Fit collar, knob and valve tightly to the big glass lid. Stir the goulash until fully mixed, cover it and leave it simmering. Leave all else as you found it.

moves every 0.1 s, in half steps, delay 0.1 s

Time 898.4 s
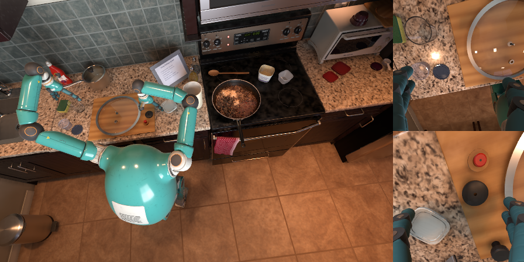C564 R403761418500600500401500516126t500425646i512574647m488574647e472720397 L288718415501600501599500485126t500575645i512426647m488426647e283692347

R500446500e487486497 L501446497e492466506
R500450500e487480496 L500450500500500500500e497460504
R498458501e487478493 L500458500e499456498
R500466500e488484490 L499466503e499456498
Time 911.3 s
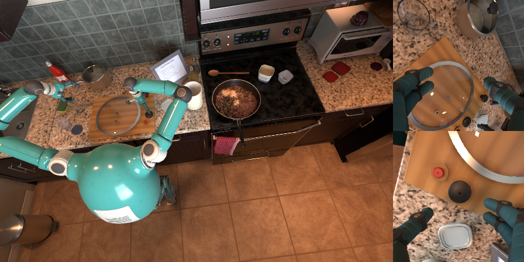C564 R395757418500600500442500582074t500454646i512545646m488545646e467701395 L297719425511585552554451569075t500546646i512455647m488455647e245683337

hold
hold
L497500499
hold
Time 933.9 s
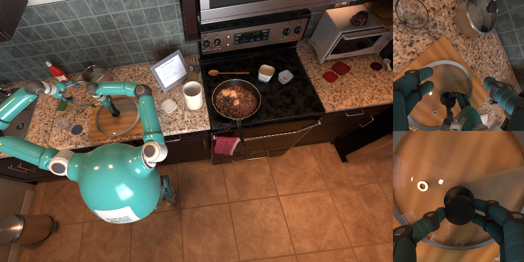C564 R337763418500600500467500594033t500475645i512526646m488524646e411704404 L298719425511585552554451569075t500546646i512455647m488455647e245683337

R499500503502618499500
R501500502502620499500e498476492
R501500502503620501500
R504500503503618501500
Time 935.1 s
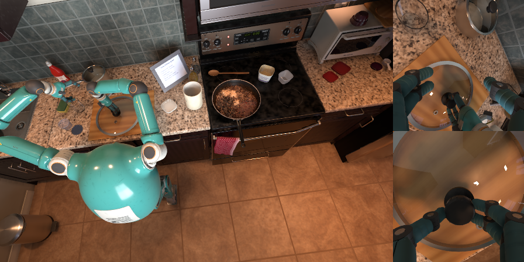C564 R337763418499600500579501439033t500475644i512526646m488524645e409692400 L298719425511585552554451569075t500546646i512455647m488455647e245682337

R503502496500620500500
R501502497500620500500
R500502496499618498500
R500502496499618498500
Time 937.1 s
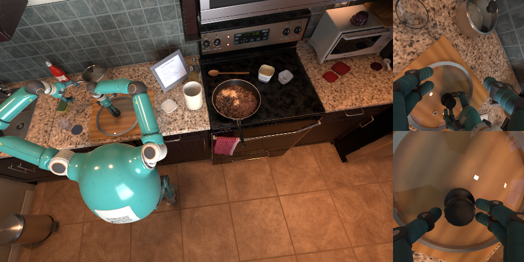C564 R337763418500600500568500426049t500466645i512532646m488533647e409692400 L298719425511585552554451569075t500546646i512455647m488455647e245683337

R500502500500382500500
R502500499498382501500
R500500500497382499500
R500500500500382500500
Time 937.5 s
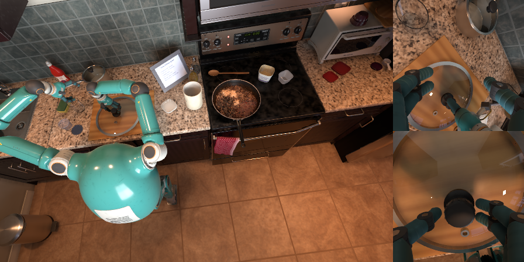C564 R337763418500600500598500518050t500466645i512533646m488533647e410698403 L298719425511585552554451569075t500546646i512455647m488455647e245683337

R497500499500382500500e503516505
R500500500499382498500
R500500500497382499500
R500504500497382499500e503516505
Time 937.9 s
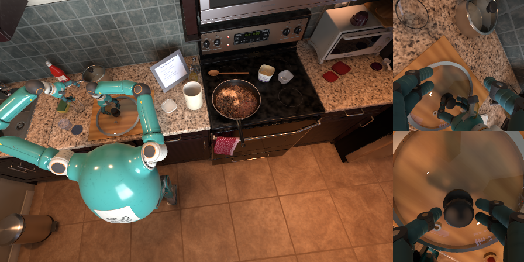C564 R337763418500600501558499582050t500466645i512533646m488533647e410701403 L298719425511585552554451568075t500546646i512455647m488455647e245682337

R500500500498382501500
R500498500498380501500
R500500500500382500500t500505500i500497500m500496500
R500500500500382500500t500503501
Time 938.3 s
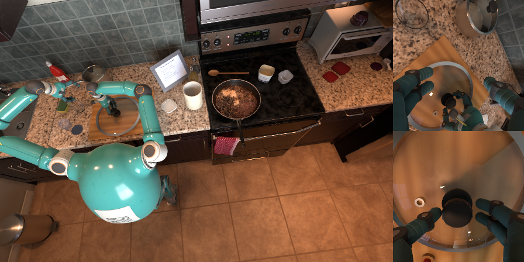C564 R337763418500600500462500592049t500466645i512533646m488533647e411705405 L298719425511585552554452569075t500546646i512455647m488455647e245683337

R500500500499382498500t500510500i500490500m500493500
R499500503499390498500t500499500i500494500e498506501
R498502501500430500500m500495500
R499500503500474500500t500503499m500499500
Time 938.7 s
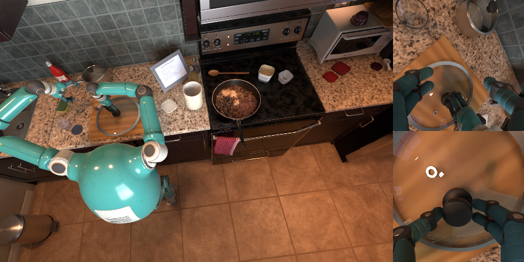C564 R337763418500600501407500535040t500469646i512525646m488526647e411707405 L298719425511585552554452569075t500546646i512455647m488455647e245683337

R500500500t500515497i500493499m500493498
Rt500526492i500484496m500484495
Rt500534486i500477492m500477492
Rt500532486m500478492
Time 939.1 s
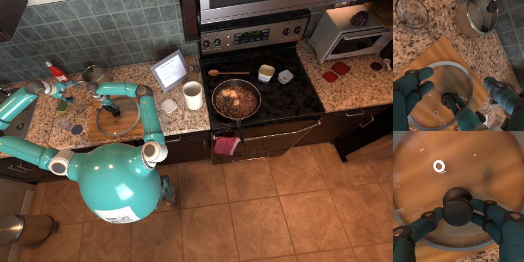C564 R337764418500600501405500530035t500472645i512524646m488524646e411707406 L298719425511585552554452569075t500546646i512455647m488455647e245683337

R498500501500510500500t500532486i500477491m500477491
R498500501500550500500t500531487i500477492m500478492
R497500499501594502500i500478492
R497500499501616502500
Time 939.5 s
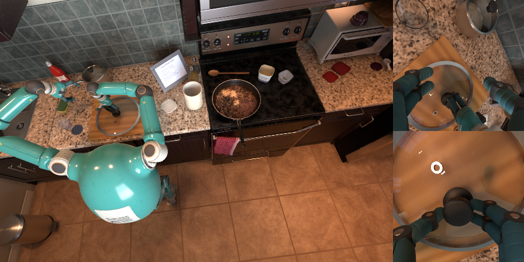C564 R337764418500600500411500545034t500473645i512523646m488523646e411707405 L298719425511585552554452569075t500546646i512455647m488455647e245683337

R497500499500620500500
R497500499500620500500e495480494
R497500499503622501500t500530487m500479492
R497500499503622501500
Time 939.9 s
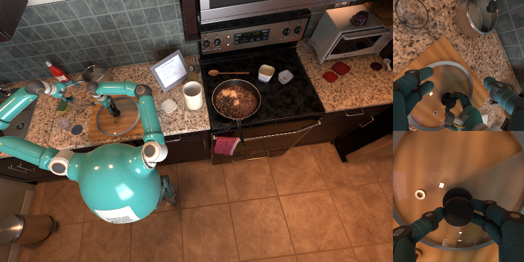C564 R337764418500600500476500597034t500473645i512524646m488523646e411704405 L298719425511585552554452569075t500546646i512455647m488455647e245683337

R498500501502620499500
R498500501500618500500
R498500501503618501500
R498500501503618501500e500476491
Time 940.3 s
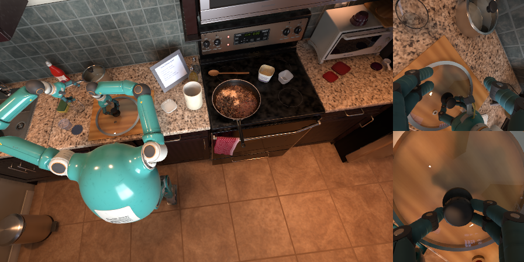C564 R337764418500600500570500572034t500473645i512524646m488523646e410700403 L298719425511585552554452569075t500546646i512455647m488455647e245683337

R498500501503620501500
R498500501502620499500i500476491m500477491
R501500502500618500500
R501502502500618500500
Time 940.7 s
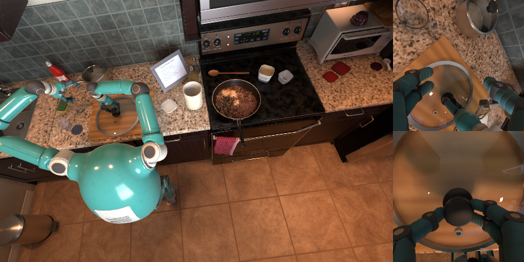C564 R337764418500600500600500490033t500473645i512524646m488524646e410696402 L298719425511585552554452569075t500546646i512455647m488455647e245683337

R500502500502620499500e492476488
R500502500502620499500
R500502500502618499500
R500502500502618499500
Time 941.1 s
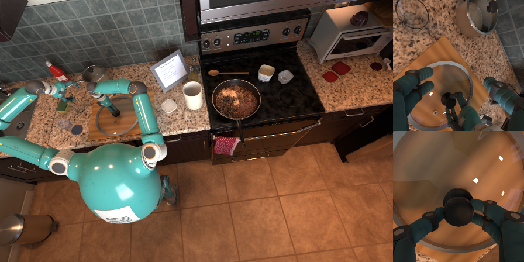C564 R337764418500600500564500423033t500473645i512524646m488523646e409692400 L298719425511585552554452569075t500546646i512455647m488455647e245683337

R502502499502618499500e490472485
R502502499500618500500 L500500500
R502502499500618500500
R502502499502618499500
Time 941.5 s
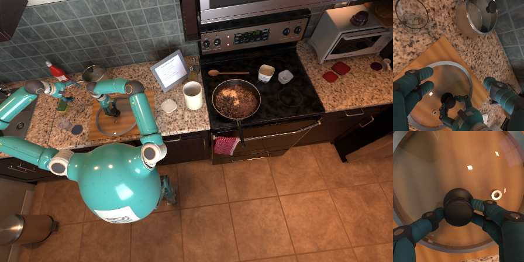C564 R337764418500600500480500402033t500473645i512524646m488523646e407686396 L298718425511585552554451568075t500546646i512455647m488455647e245682337

R502502499502618499500t500524492i500481494m500482495
R502502499502620499500t500508498i500493499m500494499e481472476
R502502499502604499500t500499500i500501500m500501500
R502502499499520498500t500498500i500502500m500502500
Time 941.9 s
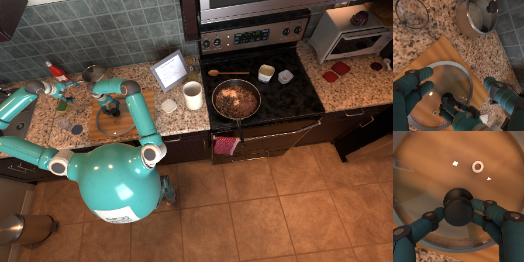C564 R337764418499600500407499463035t500472645i512524647m488524646e403680391 L298719425511585552554452569075t500546646i512455647m488455647e245683337

R502502499497430499500t500497500i500503500m500503500
R500502500498390501500t500497500i500504500m500503500
R500500500500382500500t500495500i500506500m500507500
R500500500500380500500t500497500
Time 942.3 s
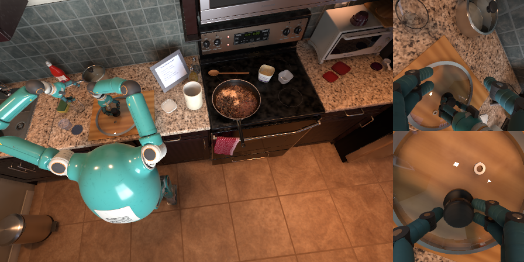C564 R337764418500600499427499432042t500469645i512528647m488528646e405683394 L298719425511585552554452569075t500546646i512455647m488455647e245683337

R498498501498380501500m500504500
R498498501498382501500e509520513
R500500500498382501500i500501500
R500500500500382500500
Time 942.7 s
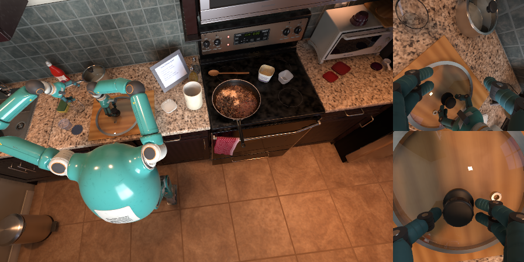C564 R337764418500600499508499400049t500466645i512532647m488533646e408689398 L298719425511585552554452569075t500546646i512455647m488455647e245683337

R500500500500382500500
R500502500498382501500
R498500501498382501500
R498500501500382500500e499516507
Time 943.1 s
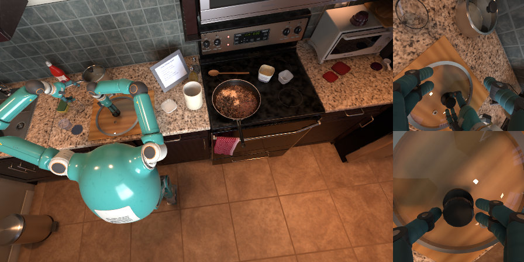C564 R337764418500600499588500453050t500466645i512533647m488533646e410696402 L298719425511585552554451569075t500546646i512455647m488455647e245683337

R500500500499382498500
R500500500499382498500
R500500500498382501500
R500500500498380501500
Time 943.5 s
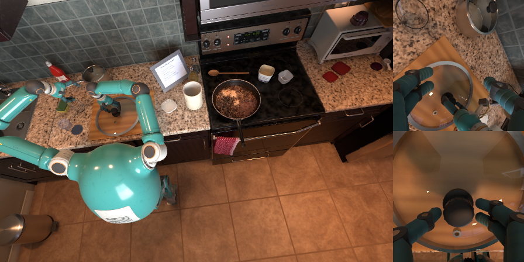C564 R337764418501600500592499539050t500466645i512533647m488533646e410700403 L298719425511585552554452569075t500546646i512455647m488455647e245683337

R500500500498382501500e503514505
R499500498500382500500
R500500500500382500500
R500502500499382498500
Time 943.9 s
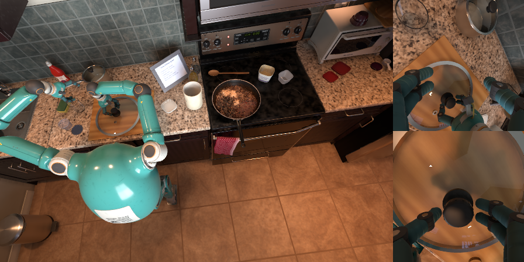C564 R337764418500600501538500592050t500466645i512533647m488533646e411702404 L298719425511585552554451569075t500546646i512455647m488455647e245683337

R500500500497382499500
R500500500497382499500t500504500i500496500m500497500
R500500500500382500500t500503500i500497500e499508503
R500500500500380500500t500510500i500490500m500490500
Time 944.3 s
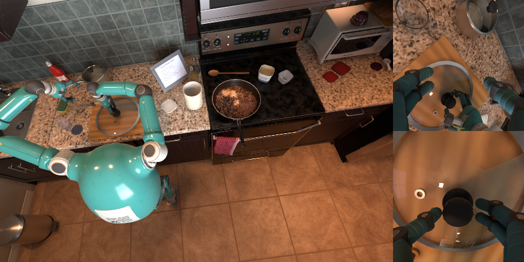C564 R337764418500600500452500588048t500467645i512532647m488532646e411706405 L298719425511585552554452569075t500546646i512455647m488455647e245683337

R501500502500390500500t500509498i500493499m500493499
R500502500499432498500t500519494i500486496m500486496
R499500503500474500500t500529488i500480493m500480493
Rt500529488i500480493
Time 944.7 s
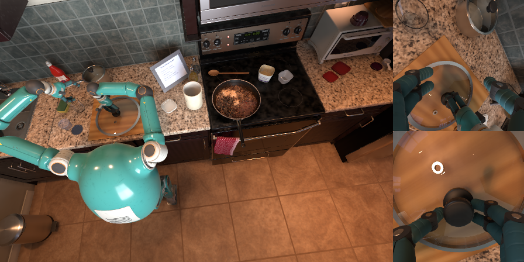C564 R337764418500600500406500533036t500473645i512525646m488525646e411708406 L298719425511585552554452569075t500546646i512455647m488455647e245683337

Rt500531487i500477492m500478493
R498500501500502500500
Rm500477492
R498500501500510500500 Lt500496500i500504500m500504500
R498500501500550500500 Lt500488500i500512500m500512500
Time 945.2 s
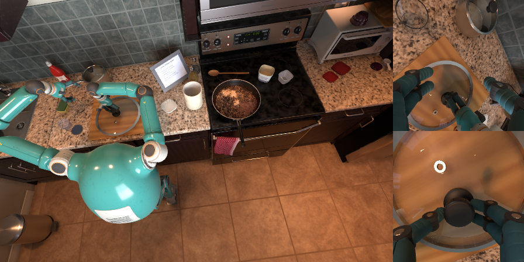C564 R337764418500600500406500533034t500474645i512525646m488525646e411708406 L298719425511585552554452569073t500546646i512456647m488456647e245683337

R498500501500594500500 Lt500488500i500512500m500512500
R498500501500616500500 Lt500488500i500512500m500512500
R500500500503620501500e500480496 Lt500488500i500512500m500512500
R500500500503620501500 Lt500488500i500512500m500512500
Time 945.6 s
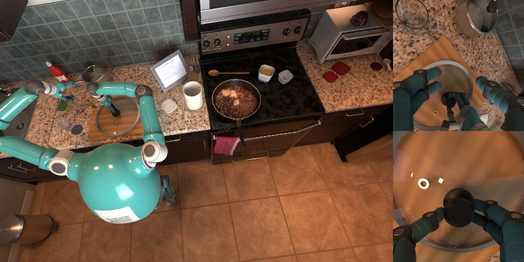C564 R337764418500600500446500584034t500474645i512525646m488525646e411707405 L298719425511585552554452569047t500533646i512468647m488468647e245683337

R500500500500620500500 Lt500488500i500512500m500512500
R501500502500618500500 Lt500492498i500506499m500506499
R501500502502618499500 Lt500497500i500503500m500503500
R503500501502620499500e498476492 Lt500492497i500506498m500506498
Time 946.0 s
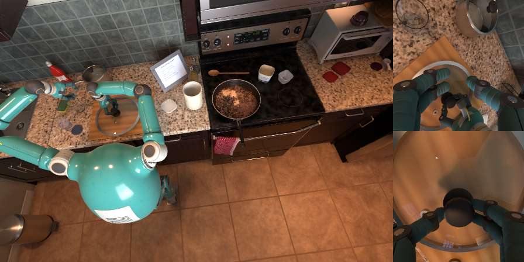C564 R337764418500600500543500591034t500474645i512525646m488525646e410703404 L298719425511585552554452569022t500519645i512480646m488480646e245683337

R502500499503620501500 Lt500484494i500513496m500513496
R502500499503618501500 Lt500498500i500502500m500502500
R502500499502618499500 Lt500507503i500496502m500496502
R502502499502618499500
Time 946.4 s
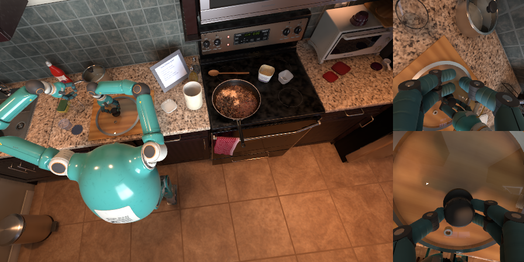C564 R337764418500600500597500523034t500474645i512525646m488525646e410698403 L298719425511585552554452569012t500514644i512485645m488485645e245683337

R501502497502618499500
R501502497500618500500e495476489
R501502497500618500500
R501502497502620499500
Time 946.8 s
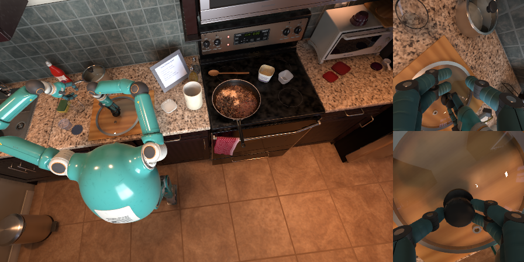C564 R337764418500600500586500448034t500474645i512525646m488525646e410695401 L298719425511585552554451569020t500519645i512482647m488482647e245683337

R501502497501620497500
R499502498500618500500
R498502496500618500500
R498502496500618500500e486470482
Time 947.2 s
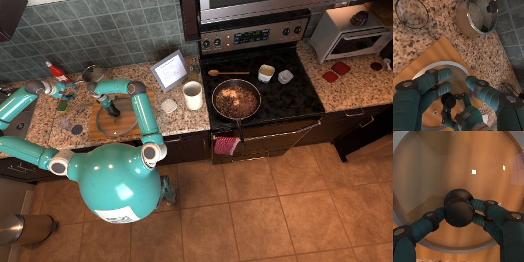C564 R337764418500600500502500400034t500474645i512525646m488525646e408689398 L298719425511585552554452569020t500519645i512482647m488482647e245683337

R498502496500618500500
R498502496502618499500
R498502496502618499500t500523491i500482494m500482494
R499502498500618500500t500508498i500494499m500494499
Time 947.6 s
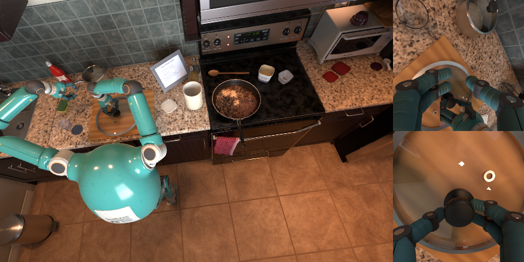C564 R337764418500600500431500427034t500474645i512525646m488525646e406684395 L298719425511585552554452569020t500519645i512482647m488482647e245682337

R499502498500602500500t500499500i500501500m500501500
R499502498499520498500t500498500i500502500m500502500
R497502499499430498500t500498500i500503500m500503500 L501502502
R498502501498390501500t500497500i500504500m500504500 L503520510491500500500e507506521
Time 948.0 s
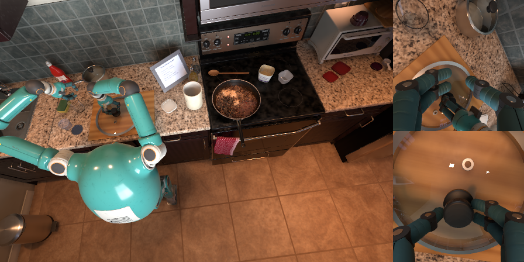C564 R337764418500600500414500449040t500470645i512527646m488527646e404682393 L298719425511585552554451569020t500519645i512482647m488482647e245682337

R499500503499382503500t500496500i500506500m500505500e516524519 L507540519479502499500e513506543
R501500502498382501500t500496500 L510554524472502499500
R498496501500382500500 L512556528472502499500
R500502500500382500500t500499501m500502501 L511566530468502499500
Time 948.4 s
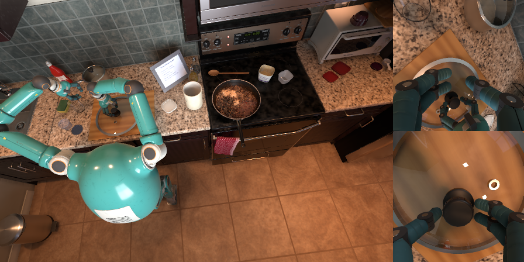C564 R337764418500600500474500403049t500466645i512532646m488532646e407686396 L300728429512592538555462575020t500519645i512482647m488482647e248682344

R500500500498382501500 L511566530468502499500
R501500502497382499500 L513566529470502499500
R500500500500380500500 L513564529470502499500
R499500498500380500500e506516508 L511564530470502498500
